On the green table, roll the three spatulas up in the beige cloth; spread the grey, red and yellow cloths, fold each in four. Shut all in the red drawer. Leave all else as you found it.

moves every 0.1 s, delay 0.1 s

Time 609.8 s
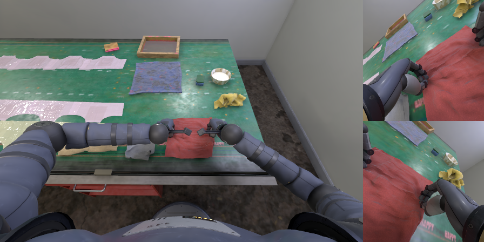C555 R535661345491600503500497600000t517544620i523557623m505557622r490540559l479539553e600616265 L487661345508600502500502400000t516459621i523445624m506445622r490460559l479461554e406592303 E500555

R501506499t499496502i500502501m501500502r500501498 L501504500t500504502i500500501r499499498l500499499
Rt499495502m500501502r500501499l500501499 Lt500505502i500499501m500497502r499498500
Rt500495502r500501500l500501501 Lr500499501l500499501
R500505499t500495502i501502501m500502502r500501502l500500502 Lt500505502r500500503l500500502
Rt500494502i501503501r500500503l500499503 Lt500506502r500501503l500501503
Rr500499503l501499503 L500504499r500501503
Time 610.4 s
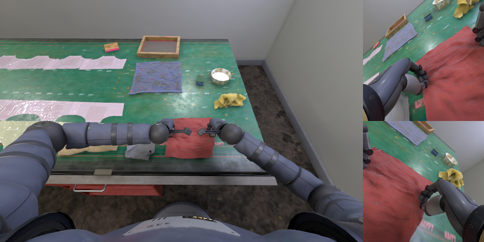C555 R535660345492600503500497600000t516541622i523558624m506556623r490542558l478541553e600616265 L487660346508600502500502400000t516460622i523446624m506445623r490459560l478460554e406592303 E500555

Rt499494502m500503502r500499503l501499503 Ll501500502
Rr500499503 Lm500497502r500500502l501500502
Rt499493502l500500502 Lr500500502
Ri500502501r500500502
Rl500500501
Rl500500501 Lt499506502r500500501l500500501
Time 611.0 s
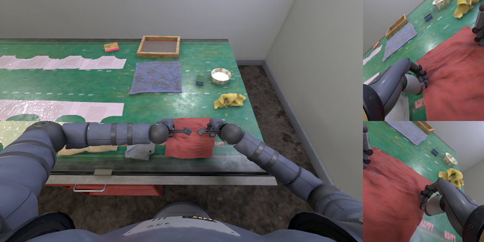C555 R535660345491600503500497600002t515540622i523558625m506556623r491541564l479540557e600616265 L487660345508600502500502400000t516460622i523445625m506445623r490460564l479461558e406592303 E500555

hold
Rr500500501
Rt500498501i500501500m500501501 Lt500502501i500501500m500499501
Rt501504499i500497499m500498500r499500499l500500499 Lt500496499i500504499m500502500r500500498l500500498
Rt501511496i499493498m500495499r499500497l500500498 Lt501488495i499508497m500506498r500500497
Rt502514495i499492498m500494498l501501498 Lt502486494i498509497m500507498l501500497
Ri499494498m500493498r500500497l501501498 Lt502486494r500500497
Ri499493498r500500497l501501498 Lm500507498r500500497l501499498
Rt501512495l500500498 Lt502485494i498509496l500499498
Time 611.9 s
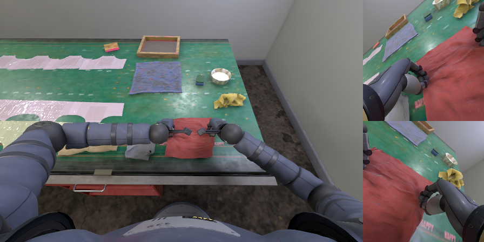C555 R535660345492600504500497600000t516544621i523556624m506555623r490541561l479540555e600616265 L487660345508600502499502400000t515459622i523447625m506446623r490460561l479461555e406592303 E500555

Rm499493498r500501497l500500498 Lr500500497l500500498
Rl500500498 L500504500t502484494l500500498
Ri499493497r500501498l500501498 Lr500499498l500499498
Rt501513495m500493497r500501498l500501498
Ri498492497 Lm499507498r499499499l500499499
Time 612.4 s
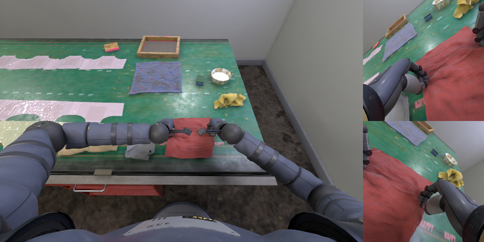C555 R535660346492600504500496600000t516545622i524555624m506555624r490542557l478541552e600616265 L487660345508600502499502400000t515459623i523447625m506447623r490459557l479459552e406592303 E500555

Rr500501499 L500504500r499499499l500499499
Rm499492497 Lm499506497
R500507498 Li499509497r500499499
Lr500499499
hold
Lm500506498
Lt502483493
R501506498 L500503500m500506497
R501505498 L500502500m500506497
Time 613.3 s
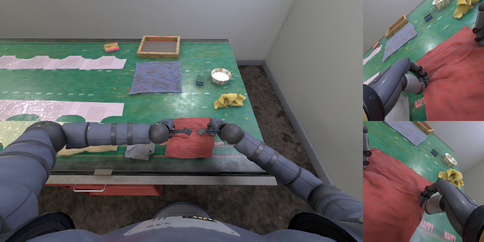C555 R535660346491600504500496600000t516545622i523556624m505555624r490543556l478542551e600616266 L487660345508600502499502400000t515459623i524449625m506448623r490457556l478458551e406592303 E500555

R501503498 L500500501
R501500498 L500497501
R501497498 L500495501i497509496
R500495499 L500493500m499506497
R500494500 L500493500
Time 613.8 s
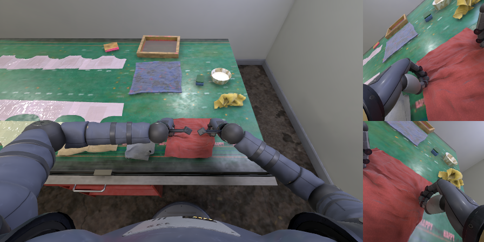C555 R535659344492600502500498600000t516545622i523555624m505553624r490543556l478542551e600616265 L487659345508600502500502400000t515459623i523449625m506449623r490457556l478458551e406591303 E500555

R500493500 L500493500
R500493500 L500494500
R500493500 L500494500
R500494500 L500494500
R500494500 L500494500
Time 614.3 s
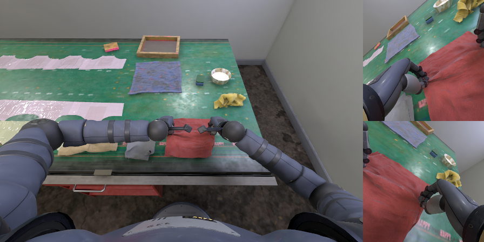C555 R535656344492600502500498600000t516545622i523555624m505553624r490543556l478542551e601615266 L487655345508600502500502400000t515459623i523448625m506449623r490457556l478458551e405590303 E500555

R500494500 L500494500
R500493500 L500493500
R500494500 L500494500
R500496500 L500496500
R500497500 L500497500
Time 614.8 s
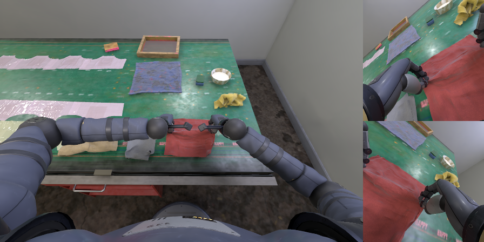C555 R535652344492600502500498600000t516545622i523555624m505553624r490543556l478542551e601615267 L487651345508600502500502400000t515459623i523448625m506449623r490457556l478458551e404589304 E500555

hold
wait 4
L500501499
hold
hold
hold
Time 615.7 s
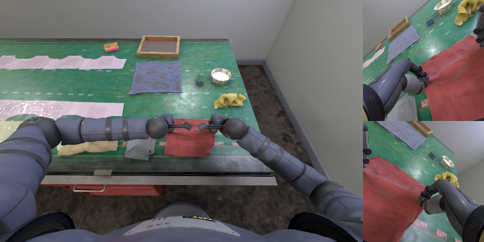C555 R535652345492600502500498600000t516545622i523555624m505553624r490543556l478542551e601615267 L487651345508600502500502400000t515459623i523448625m506449623r490457556l478458551e404589304 E500555

R500496500 L500496500e500496502
R500492500 L500492500501500499500e499494502
R500488501501500500500 L500488501
R500486502 L500486502501500500500
R500485502502500500500 L500485503502499500500
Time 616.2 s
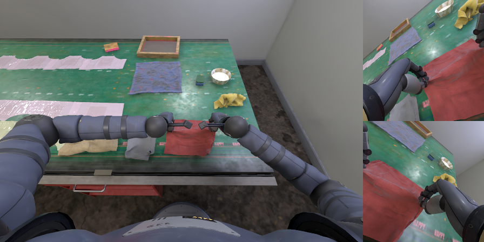C555 R535648345491600503500497600000t516545622i523555624m505553624r490543556l478542551e601614268 L487648345509600503500503400000t515459623i523448625m506449623r490457556l478458551e404587304 E500555

R500485503 L500486503
R501485504501501500500 L500486503502500500500
R500485504502501500500 L500486504502500500500
R499485504 L500486504502500500500
R500486504502500500500 L500485504502500500500
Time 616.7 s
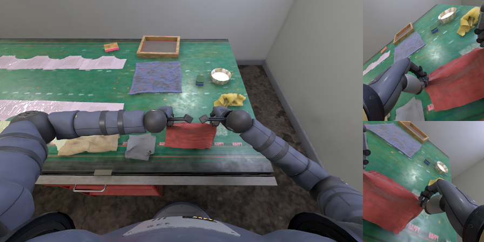C555 R535640347491599507501493600000t516545622i523555624m505553624r490543556l478542551e602613270 L487640347509599506500506400000t515459623i523448625m506449623r490457556l478458551e403584305 E500555

R500485505502500500500 L500485505502500500500e499491504
R500484506503500500500m500493497e502494508 L500484506503500500500e500490504
R500484508503500500500 L500484508503500500500
R500485509503500500500 L500485509503500500500
R500488509503500500500t501513494i499491497 L500488509503499500500
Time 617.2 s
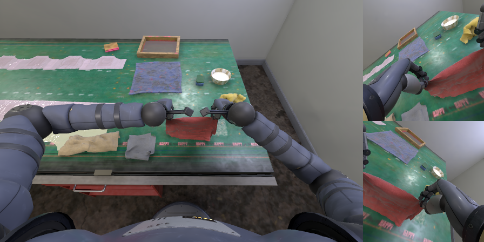C555 R535631351491599511501489599000t516545622i523555624m505553624r490543556l478542551e602611274 L487631351509599511500511401000t515459623i523448625m506449623r490457556l478458551e402580307 E500555

R500490510503500500500 L500491509503499500500
R500494511504501500500 L500494511504500500500
R500498512504501500500t501514494 L500498512504500500500
R500501513505500500500 L500501513505500500500
R500502513505500500500 L500502514505500500500
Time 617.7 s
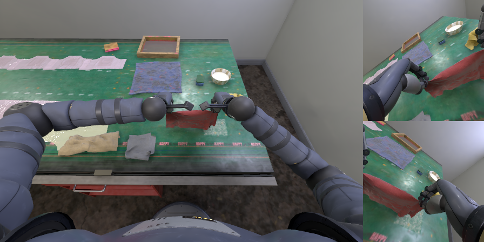C555 R535628357492598518502482598000t516545622i524555625m505553624r490543556l478542551e600610277 L487628357509598518501518402000t515459623i523448625m506449623r490457556l478458551e403579308 E500555

R500502511504500500500m500493497 L500502512504499500500
R500502509504501500500 L500501509504499500500
R500501505 L500501504
Rm500493496 Le500497501
hold
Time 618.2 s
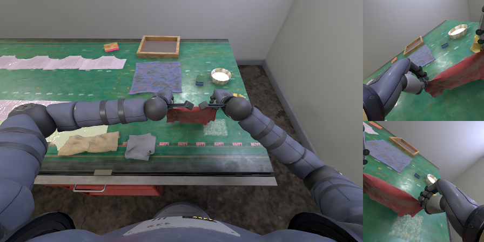C555 R535629362492597524503476597000t516544622i524555625m506552624r490543556l478542551e599611277 L487628362509597524502524403000t515459623i523449625m506449623r490457556l478458551e404580308 E500555

hold
hold
hold
hold
hold
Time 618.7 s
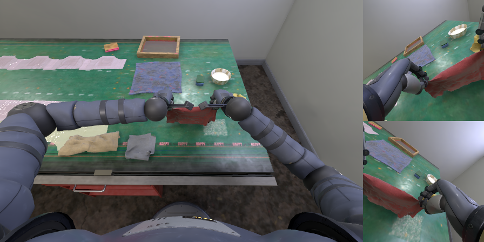C555 R535629362492597524503476597000t516544622i524555625m506552624r490543556l478542551e599611277 L487629362509597524502524403000t515459623i523449625m506449623r490457556l478458551e404579308 E500555

hold
hold
hold
hold
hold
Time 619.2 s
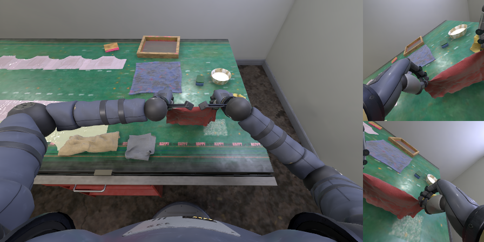C555 R535629362492597524503476597000t516544622i524555625m506552624r490543556l478542551e599611277 L487629362509597524502524403000t515459623i523449625m506449623r490457556l478458551e404579308 E500555

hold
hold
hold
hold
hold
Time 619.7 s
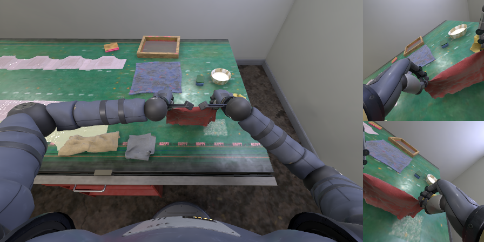C555 R535629362492597524503476597000t516544622i524555625m506552624r490543556l478542551e599611277 L487629362509597524502524403000t515459623i523449625m506449623r490457556l478458551e404579308 E500555

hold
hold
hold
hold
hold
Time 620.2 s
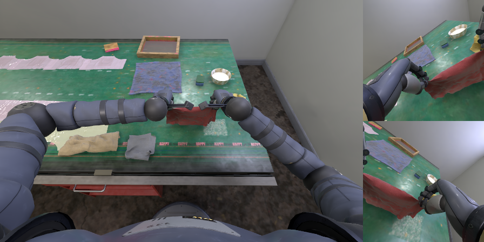C555 R535629362492597524503476597000t516544622i524555625m506552624r490543556l478542551e599611277 L487629362509597524502524403000t515459623i523449625m506449623r490457556l478458551e404579308 E500555

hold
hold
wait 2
R500503501502500500500 L500504502502500500500
R500507503503500501500 L500508503503500500500
R500511502504500501500 L500510502504500500500
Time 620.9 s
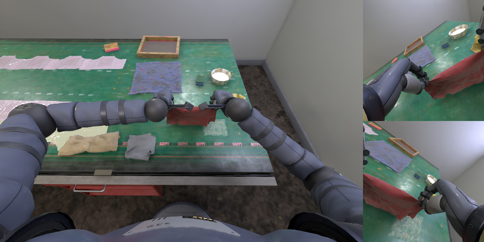C555 R535630362492596526503474597000t516544622i524555625m506552624r490543556l478542551e599611276 L487630363509596526502526403000t515459623i523449625m506449623r490457556l478458551e404580308 E500555

R500511501505500500500 L500511501505500500500
R500510497505500500500 L500510498505500500500
R499507494504500500500 L500507494504500500500
R500506489503500500500 L500505489503500500500
R500505486503500500500 L500505486503500500500
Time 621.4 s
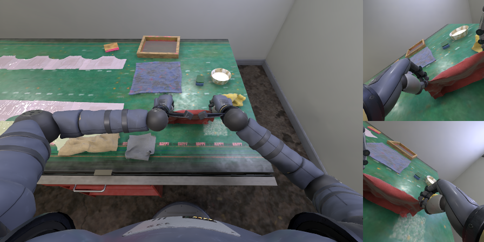C555 R535635361491594534503466594000t516544622i524554625m506552624r490543556l478542551e600614270 L487635361509594534502534406000t515459623i523449625m506449623r490457556l478458551e404585306 E500555

R500504484503501500500 L500505483e499505497
R500504483502501500500 L500505483502499500500
R500505483502500500500 L500505483503499500500
R500505484502500500500e506500486 L500506483502500500500
R500506485503500500500e505500487 L500506486502500500500
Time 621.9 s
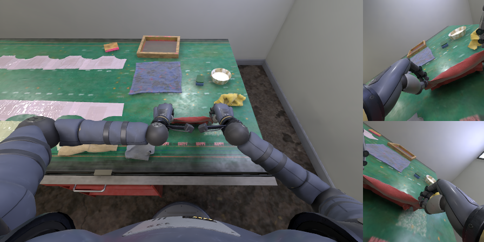C555 R535638352492592538504462592000t516544622i524554625m506552624r490543556l478542551e602616261 L487638352508592538503538408000t514459623i523449625m506449623r490457556l478458551e404589303 E500555

R500507487503500500500 L500507487503500500500
R500508488502500500500 L500508488503500500500
R499508488503500500500 L500508488503500500500
R499509488503500500500 L500509488503500500500
R500510488503500500500 L500509488503500500500e502507497
